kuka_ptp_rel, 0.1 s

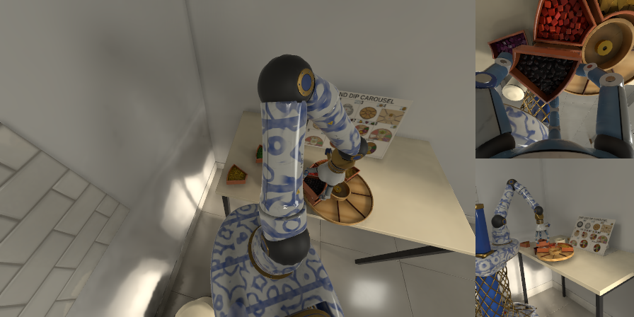R joints -2 34 -72 135 50 44 37, 222 -275 129, 0 -2 -100, -80 -60 1, 91, tips 0 -76 146, 36 21 147, -37 21 146. Torso joints 581. Base. Camera 10 131 775, 55 -16 -82, -27 -96 0

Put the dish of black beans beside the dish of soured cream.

PTP_REL {A1 0.47, A2 1.51, A3 -1.98, A4 0.47, A5 1.77, A6 1.42, A7 6.78}
GRIP(76.2)
